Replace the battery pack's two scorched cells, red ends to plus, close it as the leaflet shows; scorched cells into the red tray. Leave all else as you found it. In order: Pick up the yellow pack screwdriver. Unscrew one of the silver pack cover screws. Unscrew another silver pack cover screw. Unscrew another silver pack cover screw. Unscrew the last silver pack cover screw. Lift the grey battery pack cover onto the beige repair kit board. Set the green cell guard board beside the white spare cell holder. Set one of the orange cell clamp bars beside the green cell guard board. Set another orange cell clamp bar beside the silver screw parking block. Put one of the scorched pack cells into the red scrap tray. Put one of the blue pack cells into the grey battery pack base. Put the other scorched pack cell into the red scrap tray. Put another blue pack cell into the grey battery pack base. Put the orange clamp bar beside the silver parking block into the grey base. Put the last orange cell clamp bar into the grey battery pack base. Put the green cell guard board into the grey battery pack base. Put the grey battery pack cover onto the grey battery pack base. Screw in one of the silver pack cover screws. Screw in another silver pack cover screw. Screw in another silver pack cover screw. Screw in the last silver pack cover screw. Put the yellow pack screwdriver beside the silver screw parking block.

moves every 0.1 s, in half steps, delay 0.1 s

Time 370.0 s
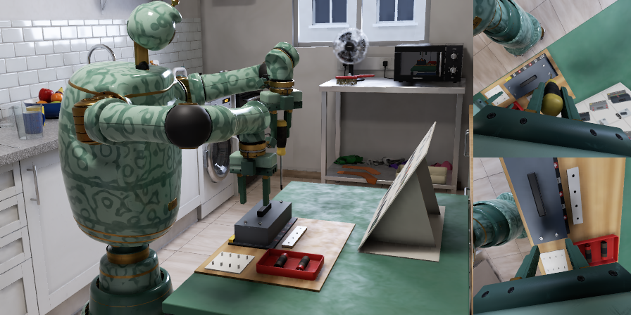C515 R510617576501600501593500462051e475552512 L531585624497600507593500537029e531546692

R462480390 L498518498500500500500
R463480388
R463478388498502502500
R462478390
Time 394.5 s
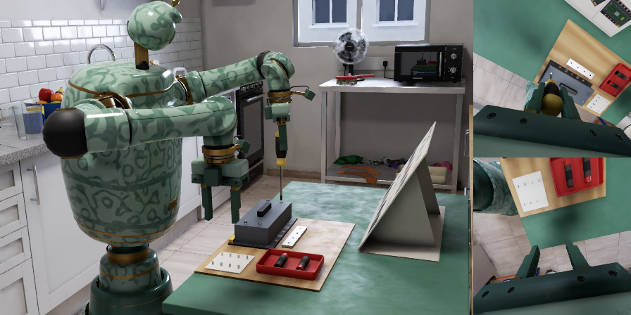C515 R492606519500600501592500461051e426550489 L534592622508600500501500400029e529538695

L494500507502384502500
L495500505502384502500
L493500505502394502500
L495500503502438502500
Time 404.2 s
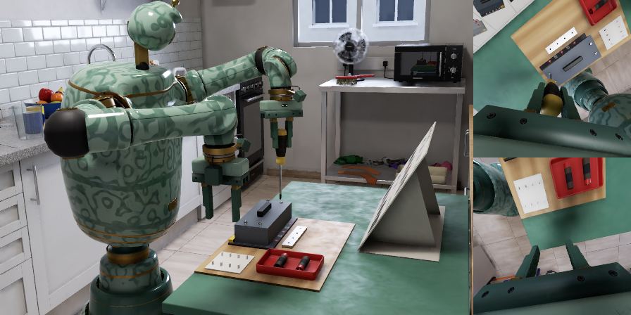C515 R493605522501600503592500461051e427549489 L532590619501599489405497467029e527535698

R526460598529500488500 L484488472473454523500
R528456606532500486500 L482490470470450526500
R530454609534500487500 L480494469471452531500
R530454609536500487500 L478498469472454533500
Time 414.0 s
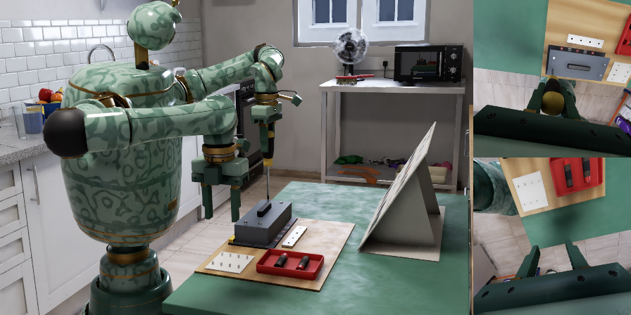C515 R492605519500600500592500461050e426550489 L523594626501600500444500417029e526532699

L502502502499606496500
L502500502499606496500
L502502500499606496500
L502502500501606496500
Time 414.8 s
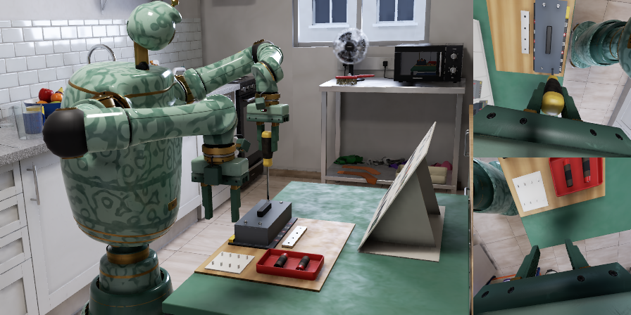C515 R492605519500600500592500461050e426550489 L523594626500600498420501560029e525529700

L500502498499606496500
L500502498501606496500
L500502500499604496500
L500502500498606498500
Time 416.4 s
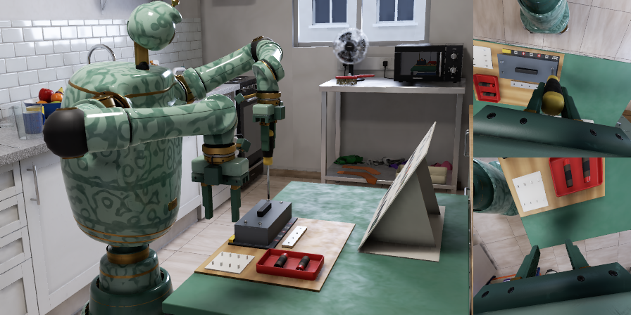C515 R492605519500600500592500461050e426550489 L523593626499600500538500592029e524527698

L500498502500384502500
L500500502502384502500
L500500502502384502500
L498498502502384502500
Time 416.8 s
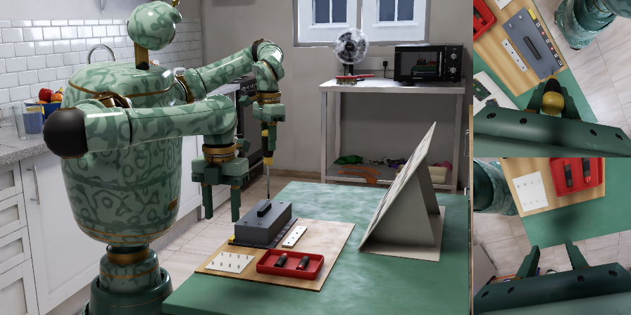C515 R492605519500600500592500461050e426550489 L523593626500600499452500588029e525529699

L498498502502384502500
L498500502502382502500
L498500502502382502500
L498498502502384500500e500500498
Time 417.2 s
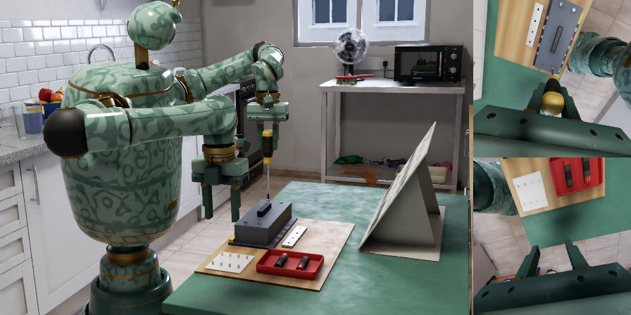C515 R492605519500600500592500461050e426550489 L523593626500600499402500518029e526531699

L498498502502384500500
L498498502502384502500
L498500500502384502500
L498500500502384502500
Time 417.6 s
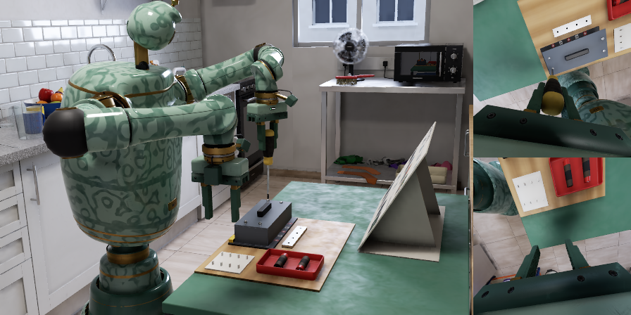C515 R492605519500600500592500461050e426549489 L523593626500600500424500435029e526532699

L497498497502382502500
L496498499502382500500
L498500500502384500500
L498500498502384502500
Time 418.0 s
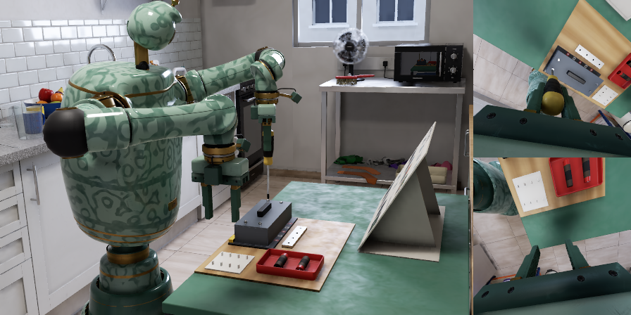C515 R492605519500600500592500461050e426549489 L522593626501600501503501400029e527535698

L500498498502384502500
L498498498502392502500
L498500500502432500500
hold
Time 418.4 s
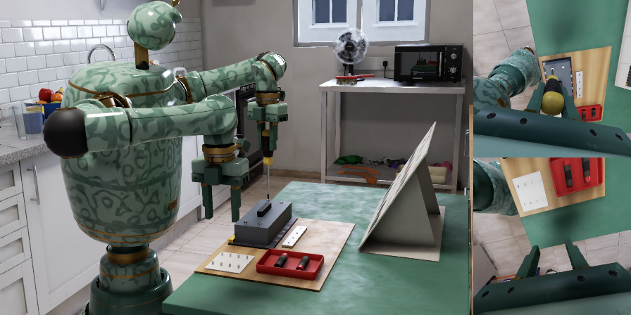C515 R492605519500600500592500461050e426549489 L522593625500600501575501433029e528539698

hold
L500498500500500500500
hold
L498504500
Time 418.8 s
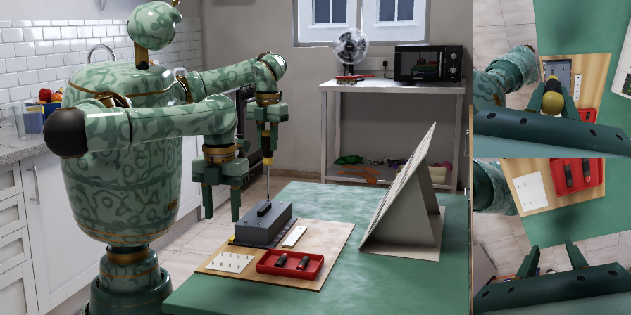C515 R492605519500600500592500461050e426549489 L523593625500600501577501437029e528539697

L498508500
L500506500498534500500
L500502502498582500500
L500502502498610498500
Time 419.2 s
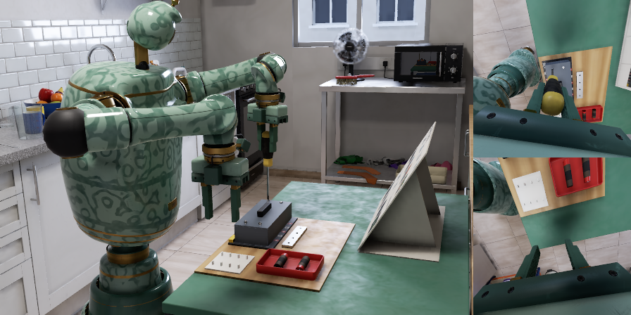C515 R492605519500600500592500461050e426549489 L522594625500600501564501423029e529539698

L500502502498618498500
L499502504498618498500
L499502504498618498500
L501502504498618498500
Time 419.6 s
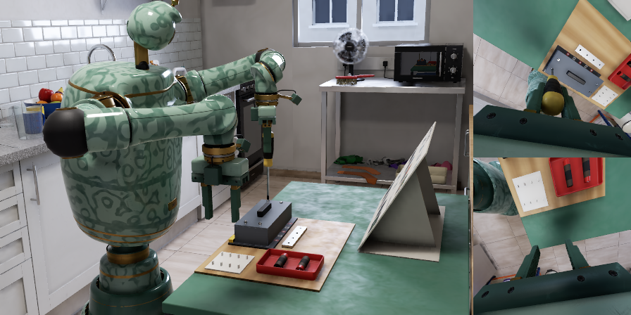C515 R492605519500600500592500461050e426549489 L522594626501600500482500402029e528536698

L502502502498618498500
L502502502498618498500
L502502502498618498500e493482503
Re502496500 L502502502498618498500
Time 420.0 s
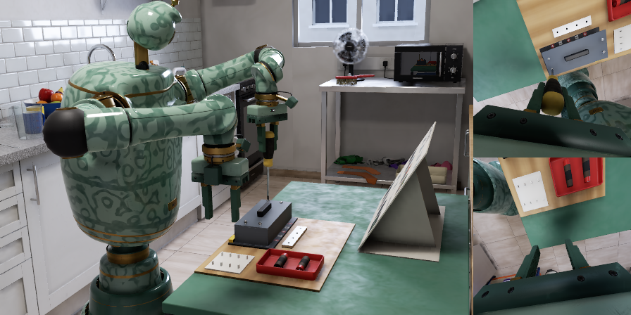C515 R492605519500600500592500461050e426549489 L523594626500600499412500453029e527534699

L502502502499618496500
L500502500499618496500
L502502500499616496500
L502502500499618496500
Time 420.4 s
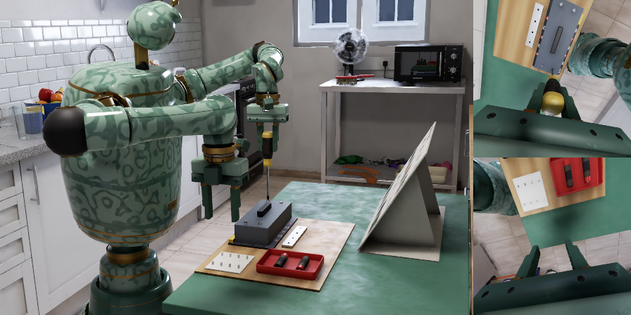C515 R492605519500600500592500461050e426549489 L523594626500600499408500539029e525531699

L502502500499618496500
L500502498499618496500
L500502498499616496500
L500502498499616496500
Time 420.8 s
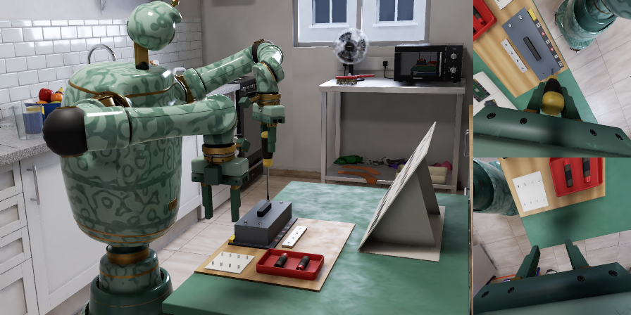C515 R492605519500600500592500461050e426549489 L523594626499600499472501596029e525529699

L500502498499618496500
L500502498498618498500e497488497
L500502500498616498500
L500498500498582498500
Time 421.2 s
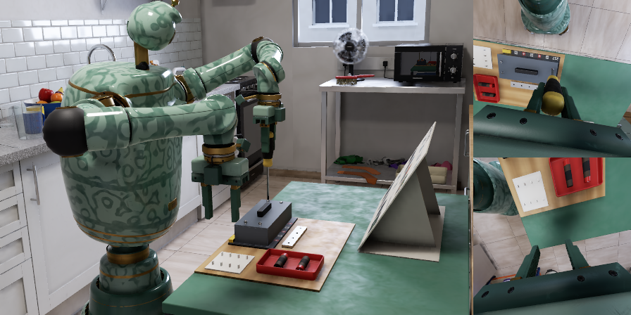C515 R492605519500600500592500461050e426549489 L523594625498600500557501582029e524527698

L500494500498536498500
L500490500500500498500
L500490500500450498500
L498496502500406502500
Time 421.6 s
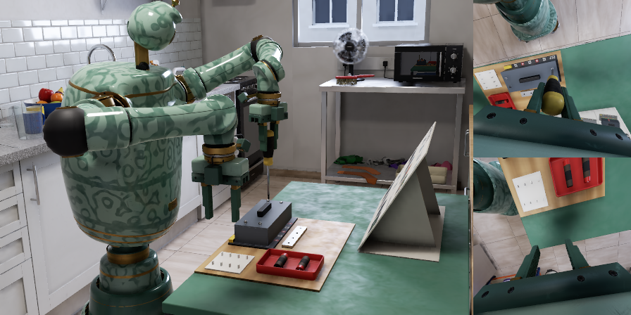C515 R492605519500600500592500461050e426549489 L523593625499600500571500570029e524526698

L500498502499388504500
L502500502502386502500
L500498502502384502500
L498498502502384502500
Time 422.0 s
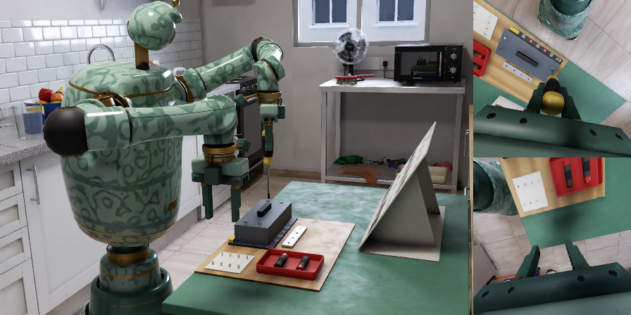C515 R492605519500600500592500461050e426549489 L523593626500600499495501600029e524527699

L500500502502384502500
L500500502502382502500
L498498502502384502500e500500500
L498498502502384502500
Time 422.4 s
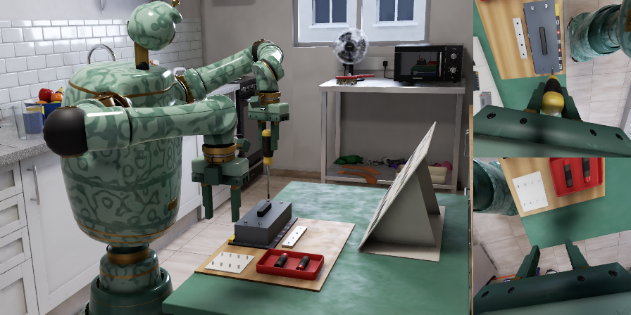C515 R492605519500600500592500461050e426549489 L523593626500600499419500559029e525529699

L498498502502382502500
L498500502502382502500
L498500502502384502500
L498498500502384502500
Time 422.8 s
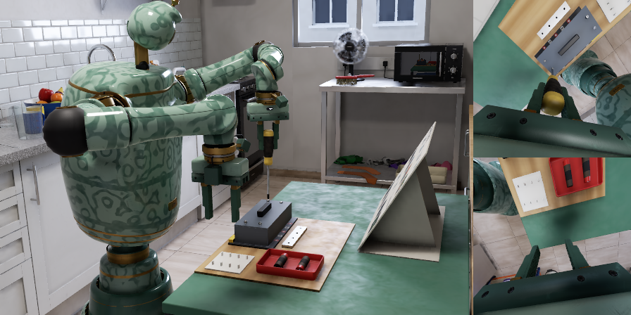C515 R492605519500600500592500461050e426549489 L523593626500600500403500474029e525530699

L498498500502384500500
L496500499502384500500
L496500499502384502500
L498498500502384502500
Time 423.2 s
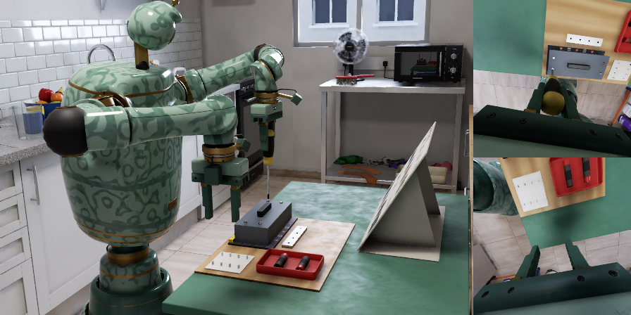C515 R492605519500600500592500461050e426549489 L523593626501600500459501409029e526533699

L498498498502384502500
L498500498502382502500
L498500498502382502500
L500498498502392502500
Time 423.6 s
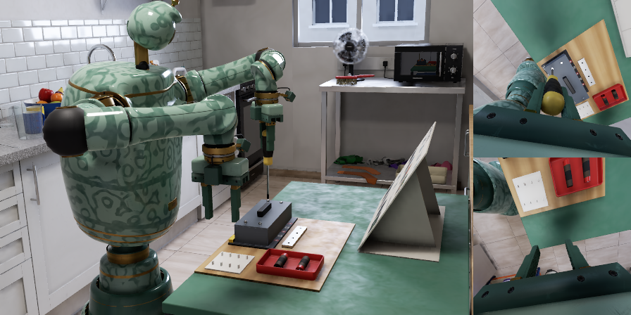C515 R492605519500600500592500461050e426549489 L522593625500600501546500411029e527536698

L498498500502434502500
L498500502500478500500
L500500500500496500500
L500498500
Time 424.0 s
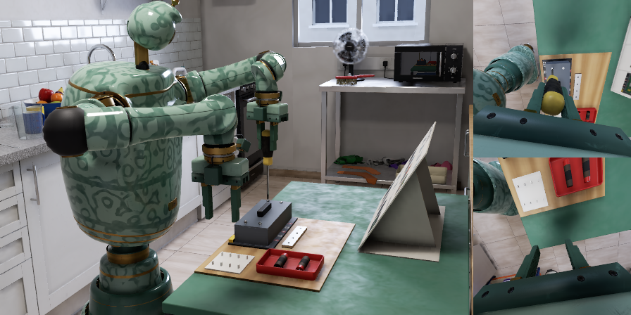C515 R492605519500600500592500461050e426549489 L522593625500600500577500437029e528538698

hold
hold
L498504502
L500508502
L500508502500518500500
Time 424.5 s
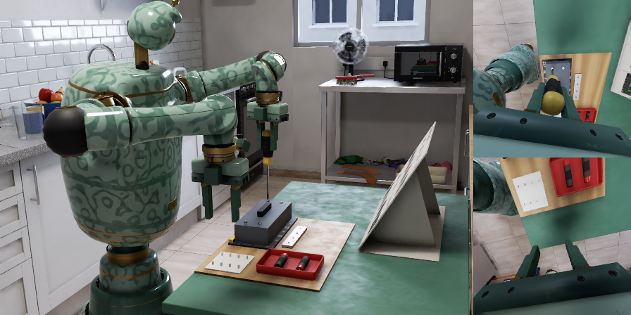C515 R492605519500600500592500461050e426549489 L522593625499600501578501437029e528538698

L500504502498564500500
L500502502497600497500
L498502502497614497500
L500502502498618498500
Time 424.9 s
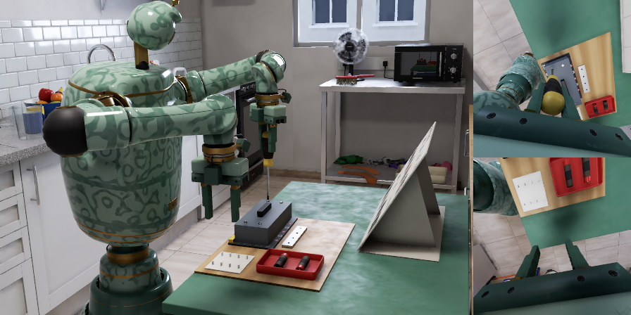C515 R492605519500600500592500461050e426549489 L523594625500600500544500410029e528537698

L500502502498618498500
Re502500500 L499502504497616497500e493482505
L499502504497618497500
L502502502498618498500
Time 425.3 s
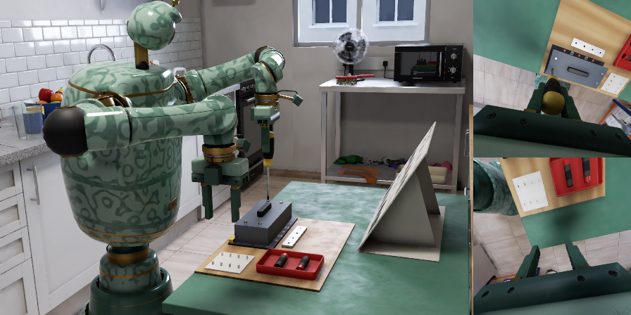C515 R492605519500600500592500461050e426549489 L523594626500600499459500409029e527534699

L502502502498618498500
L502502502498618498500
L502502502498616498500
L500502500499616496500
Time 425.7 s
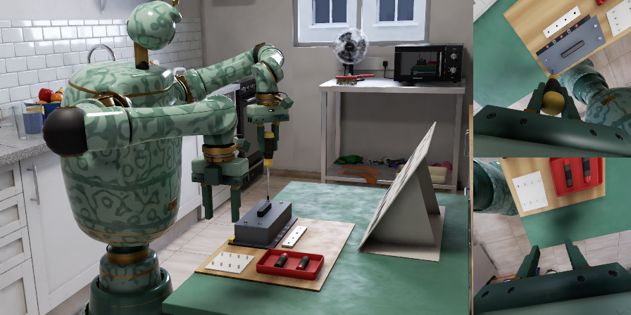C515 R492605519500600500592500461050e426549489 L523594626500600498403499476029e526532700

L500502500499616496500
L502502500498618498500
L502502500498618498500
L500502500499616496500e495484495
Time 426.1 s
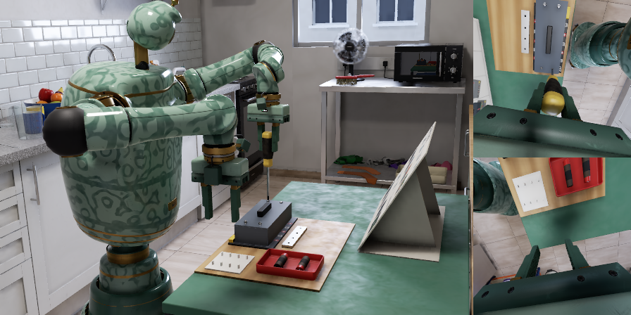C515 R492605519500600500592500461050e426549489 L523594626499600498420500560029e525530700

L500502498499616496500
L500502498499616496500
L500502498499618496500
L500502500497618497500
